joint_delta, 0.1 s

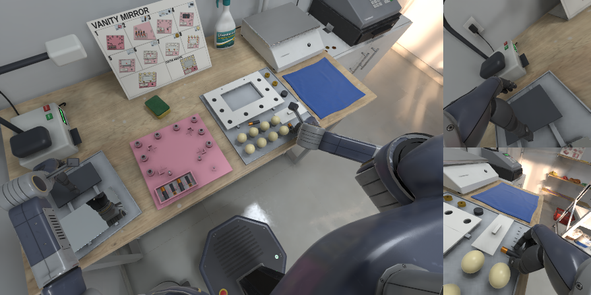R joints 96 56 -123 119 2 -89 134, 371 -381 907, 38 2 -93, 6 -100 1, 8, tips 15 30 125, 16 63 125, 6 44 74, -10 40 66, -21 40 59. L joints 64 50 -60 74 40 -64 5, 572 436 941, 0 -1 -100, -98 -18 0, 96, tips 15 12 123, 21 -106 124, 4 -106 125, -13 -107 122, -28 -104 102. Torso joints 657. Base. Camera 153 118 1611, 37 -24 -90, -49 -87 3

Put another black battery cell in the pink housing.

R501497489489494511507501t500500500i500499500m500500499r500500500l500500500 L500500500500500500500500 B500500500
